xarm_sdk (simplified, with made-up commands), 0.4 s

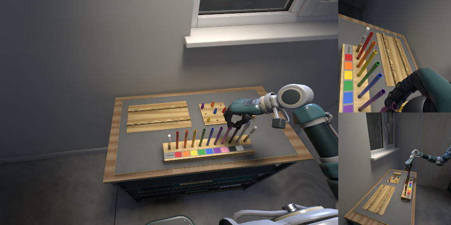R 410 -323 213, -2 5 -100, 65 76 2, 3, tips 15 37 124, 24 53 126, 6 57 125, -10 42 56, -22 42 51. Base. Head -10 52. Camera 125 -19 717, 61 -10 -79, -17 -98 0
arm.set_servo_cartesian([410.3, -322.8, 212.8, 178.7, -2.7, 139.7])
arm.set_gripper_position(25)
arm.move_thumb(14.5, 37.3, 124.1)
arm.move_index(24.2, 53.3, 125.9)
arm.move_middle(5.6, 57.0, 125.1)
arm.move_ring(-10.3, 41.9, 56.1)
arm.move_little(-21.9, 41.8, 50.9)
base.move(0.0, 0.0, 0.0)
head.move(-10.1, 52.0)

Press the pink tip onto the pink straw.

arm.set_servo_cartesian([409.4, -322.7, 206.7, 178.8, -2.6, 139.7])
arm.set_gripper_position(0)
arm.move_thumb(14.5, 36.5, 124.0)
arm.move_index(24.2, 52.1, 125.8)
arm.move_middle(5.6, 56.1, 125.0)
arm.move_ring(-10.5, 42.1, 55.9)
arm.move_little(-21.4, 41.5, 51.2)
base.move(0.0, -0.1, 0.0)
